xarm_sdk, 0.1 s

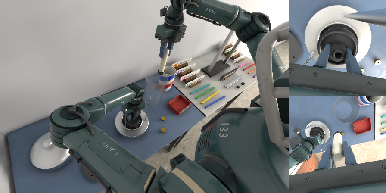R 486 -85 420, 0 0 -100, -1 -100 0, 25. L 445 86 106, 1 1 -100, 0 -100 -1, 35. Base. Camera 122 315 766, 47 -43 -77, -56 -82 11
right.set_servo_cartesian([486.0, -85.4, 420.0, -179.9, -0.3, -0.6])
right.set_gripper_position(191)
left.set_servo_cartesian([444.7, 86.3, 105.9, -179.7, -0.6, 0.2])
left.set_gripper_position(271)
base.move(0.0, 0.0, 0.0)

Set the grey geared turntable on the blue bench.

right.set_servo_cartesian([485.9, -85.4, 420.1, -179.9, -0.3, -0.6])
right.set_gripper_position(114)
left.set_servo_cartesian([444.7, 86.3, 114.9, -179.6, -0.7, 0.3])
left.set_gripper_position(210)
